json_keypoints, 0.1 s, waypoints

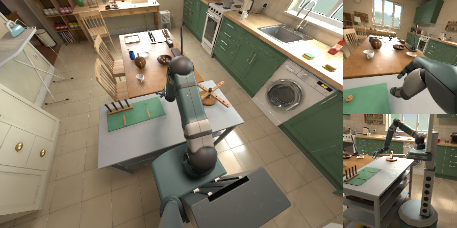R 682 -39 154, 42 36 -83, 77 -63 11, 18, tips 15 24 124, 15 70 125, 6 44 75. Base. Head -22 57. Camera 5 146 907, 50 -21 -84, -38 -93 0
{"arm": {"points": [631.7, -81.9, 253.8, 667.4, -26.7, 151.7, 696.6, -50.7, 155.9], "thumb": [15.2, 23.7, 124.2], "index": [15.1, 69.8, 125.4], "middle": [6.4, 43.5, 74.6]}, "base": [0.0, 0.0, 0.000], "head": [-0.389, 0.995]}

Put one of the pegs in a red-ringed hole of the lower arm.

{"arm": {"points": [636.9, -55.0, 246.9, 674.5, 5.7, 148.7, 703.4, -17.6, 152.4], "thumb": [15.3, 23.5, 124.2], "index": [15.8, 69.8, 125.7], "middle": [6.4, 43.5, 74.7]}, "base": [0.1, 0.0, 0.000], "head": [-0.387, 0.995]}
